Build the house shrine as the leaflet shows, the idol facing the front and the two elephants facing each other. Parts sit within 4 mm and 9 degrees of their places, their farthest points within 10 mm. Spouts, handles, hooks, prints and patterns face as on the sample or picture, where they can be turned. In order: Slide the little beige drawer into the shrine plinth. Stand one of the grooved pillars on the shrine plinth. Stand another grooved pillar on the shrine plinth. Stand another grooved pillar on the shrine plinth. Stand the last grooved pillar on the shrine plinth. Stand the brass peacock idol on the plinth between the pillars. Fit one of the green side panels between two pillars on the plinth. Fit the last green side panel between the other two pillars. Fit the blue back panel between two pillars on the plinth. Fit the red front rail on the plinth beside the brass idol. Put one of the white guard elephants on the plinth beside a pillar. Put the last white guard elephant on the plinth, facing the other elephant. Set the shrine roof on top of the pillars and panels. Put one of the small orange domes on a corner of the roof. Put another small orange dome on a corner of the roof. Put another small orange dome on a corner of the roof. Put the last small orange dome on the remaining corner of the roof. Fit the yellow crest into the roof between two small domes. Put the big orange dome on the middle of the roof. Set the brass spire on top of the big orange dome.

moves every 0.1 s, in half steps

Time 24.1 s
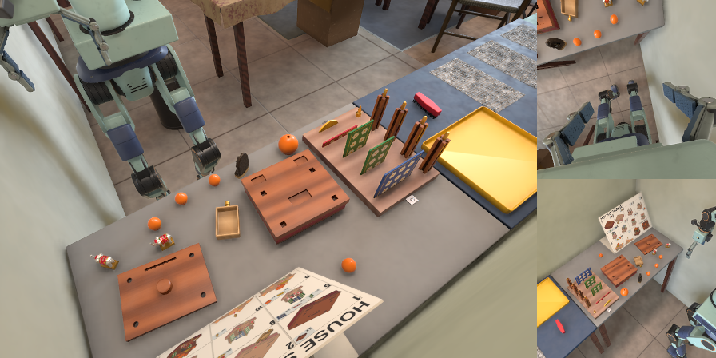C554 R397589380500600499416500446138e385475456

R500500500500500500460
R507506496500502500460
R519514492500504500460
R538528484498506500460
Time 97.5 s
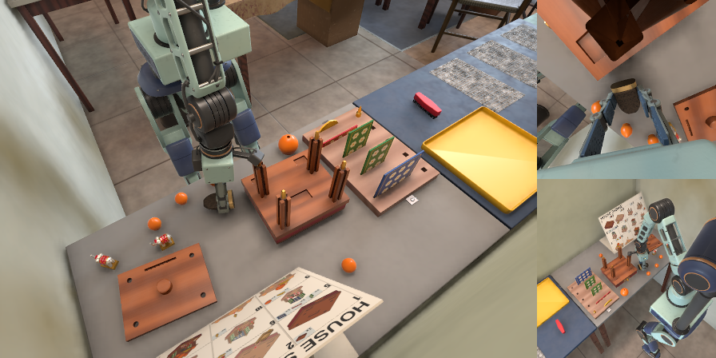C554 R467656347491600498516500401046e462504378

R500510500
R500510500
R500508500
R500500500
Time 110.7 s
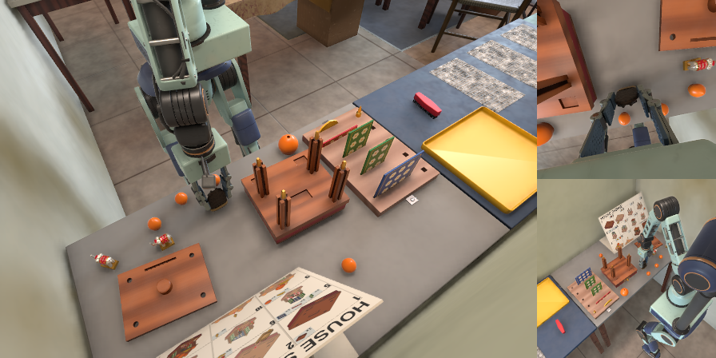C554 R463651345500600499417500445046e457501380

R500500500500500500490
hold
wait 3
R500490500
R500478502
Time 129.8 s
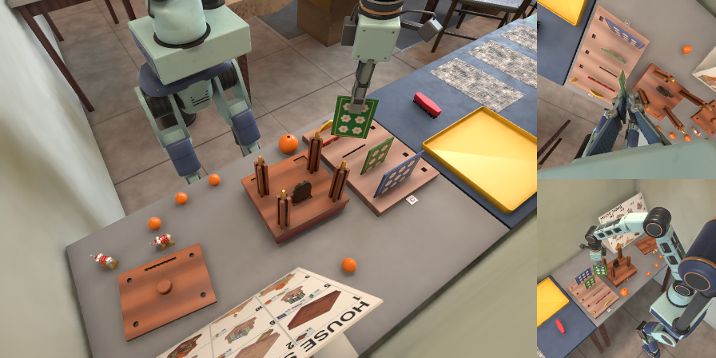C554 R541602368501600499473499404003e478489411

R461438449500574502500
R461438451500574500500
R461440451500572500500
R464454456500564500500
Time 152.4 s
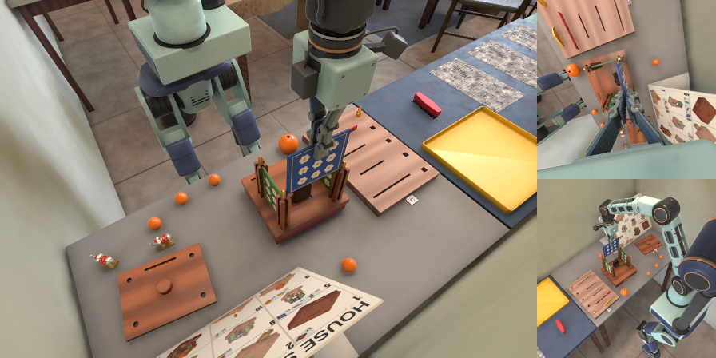C554 R519596333501600500548499412003e463492393

R500510500
R500508500
R500508500
R500506500
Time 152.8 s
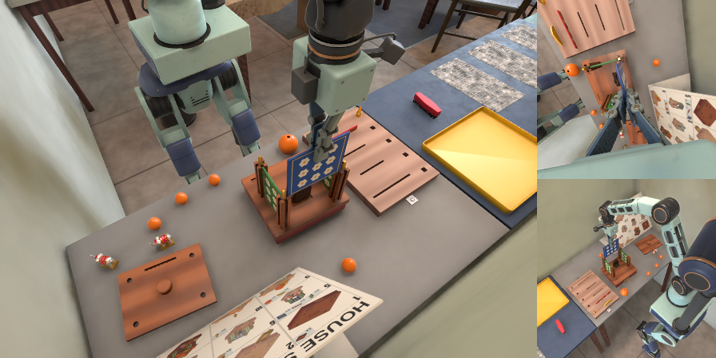C554 R519598333501600500548499412003e464492393

hold
hold
hold
R500518500
R500536500
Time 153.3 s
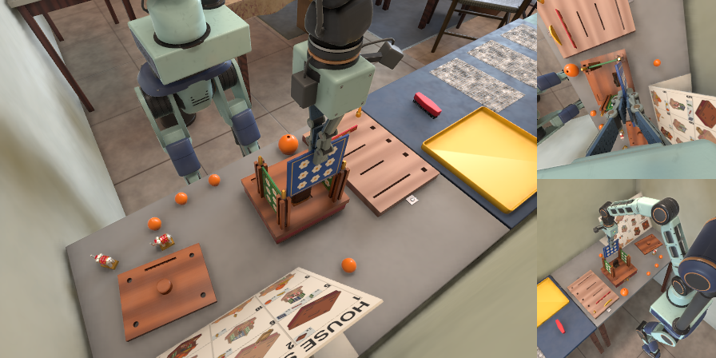C554 R519600333501600500548499412003e464493392

R500558500
R498570500
R498576498
R500574500
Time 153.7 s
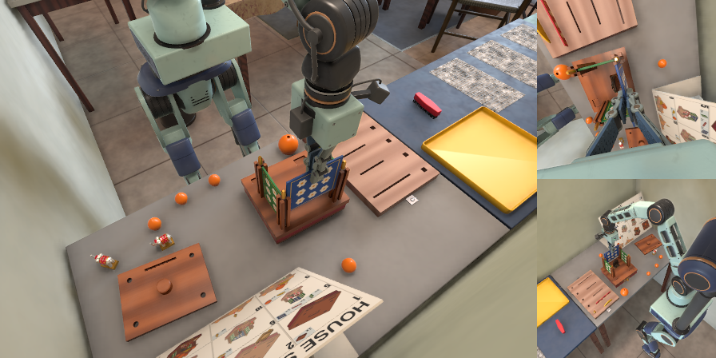C554 R519615333501600500548500412003e466497387

R500562500
R500548500
R500532500
R500518500
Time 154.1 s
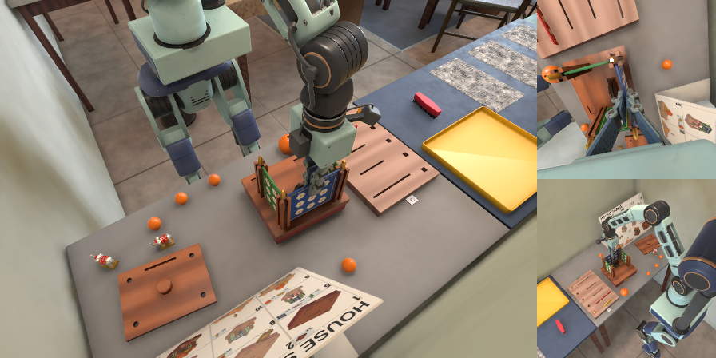C554 R519625333501600500548500412003e469502383

R500508500
hold
hold
R500502500498500500510
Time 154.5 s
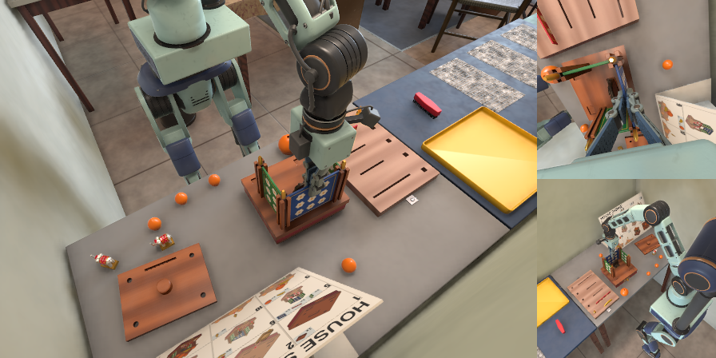C554 R519625333501600500548499412003e469502383

R500502500498500500509
hold
R500502500500500500500
hold
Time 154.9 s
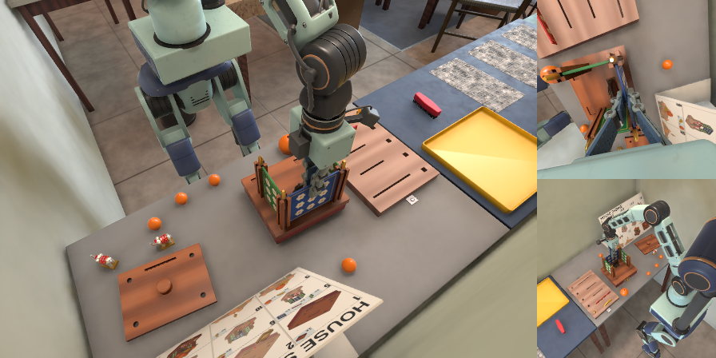C554 R519626333501600499548499412012e469502383

hold
hold
hold
hold
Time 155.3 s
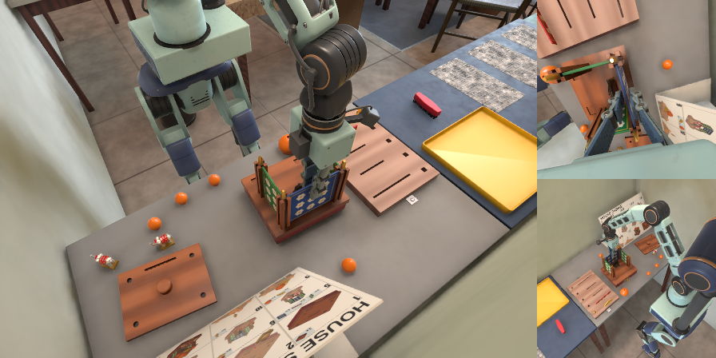C554 R519626333501600499548499412015e469502383

hold
R500482500
R500464500
R500454500
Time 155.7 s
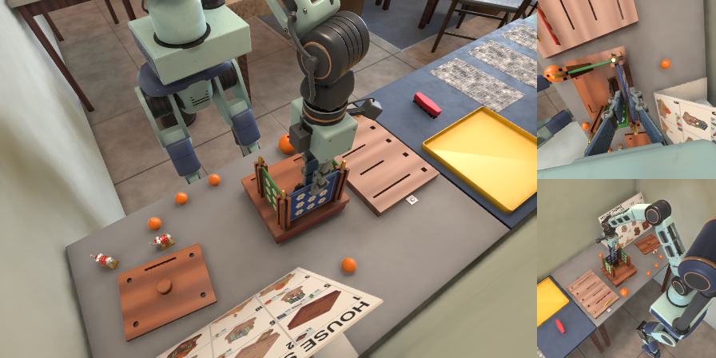C554 R519621333501600499548499412015e468500385

R500454500500500500503
R503458505
R508464517
R519476541
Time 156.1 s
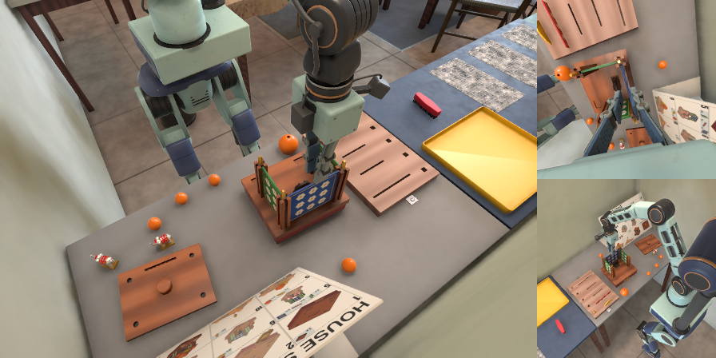C554 R520612336501600499548498412018e466496389

R528482568500498500500
R538486588500496500500
R540486596
R543488599502498502500
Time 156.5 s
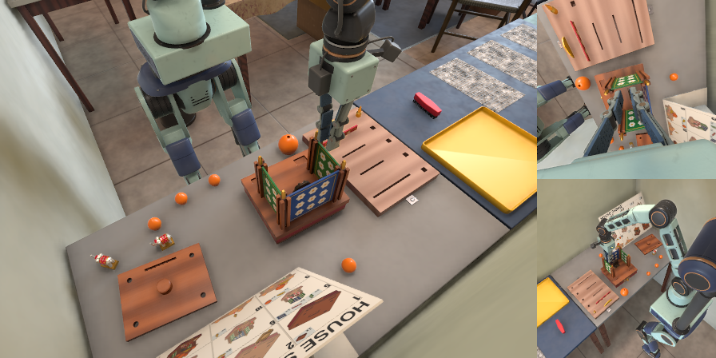C554 R528609355501600499550498413018e468491398

R543488601502496502500
R543488599
R543488599500498500500
R543490599502496500500
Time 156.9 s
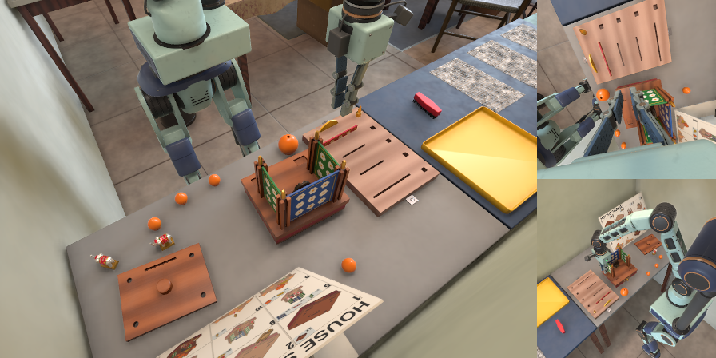C554 R538606377501600499552499415018e471487407

R540498598
R536516585502498500500
R531538573500498500500
R523562550
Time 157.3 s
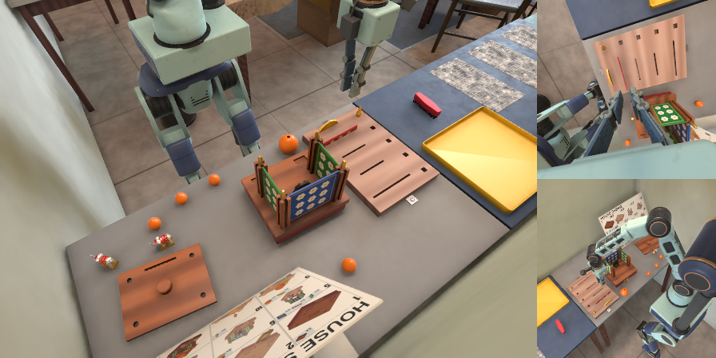C554 R546612394500600499554499416018e477488412

R512578530
R504582509
R500582502
R500578500
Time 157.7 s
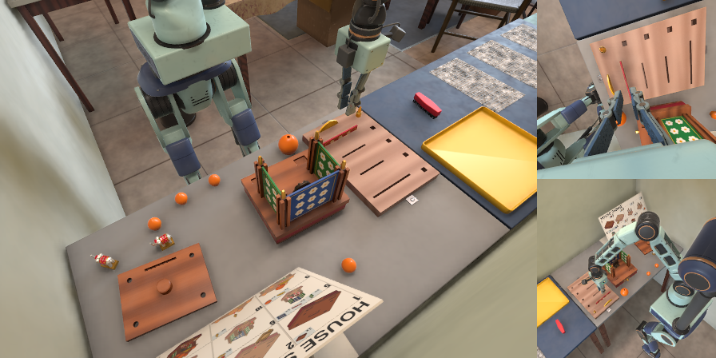C554 R547630397500600500553500415018e486495408

R500576500
R500564500
R500548498
R500530500
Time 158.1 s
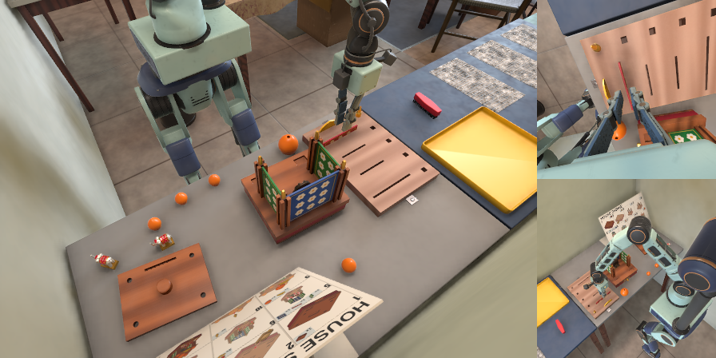C554 R547642397500600500554500416018e494502405

R500518500
R500508500
R500502500
hold
hold
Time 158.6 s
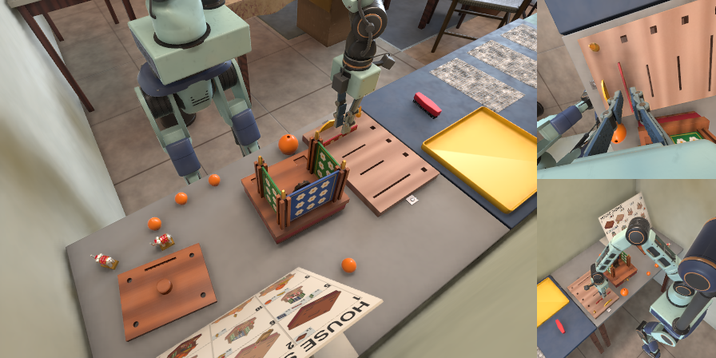C554 R547644397501600500553499416018e495503404

R500514500500498500500
R500528500
R500534500
R500532500
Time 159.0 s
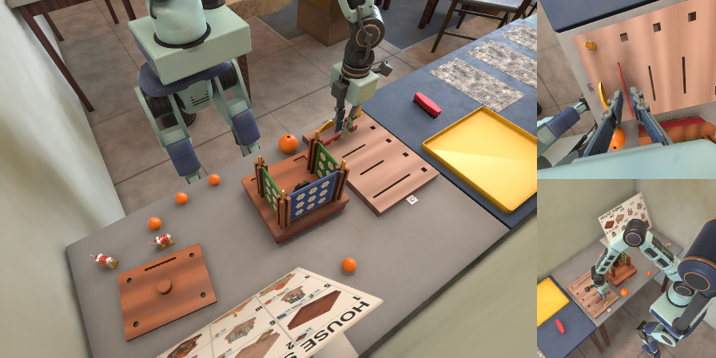C554 R547650397501600500554500416018e498506404

R500526500
R500516500
R500506500
R500502500
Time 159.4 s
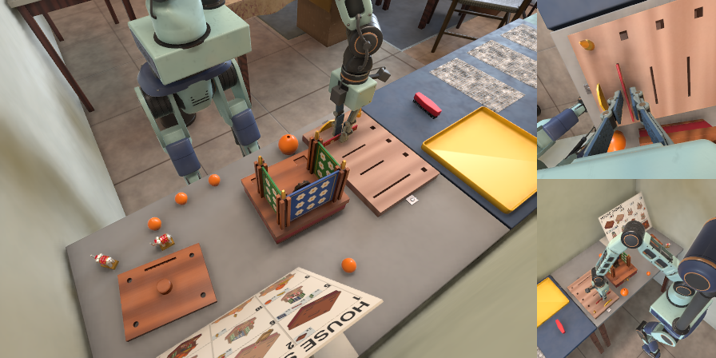C554 R547653397501600500554499416018e500508403

hold
R500500500500500500482
hold
hold
hold
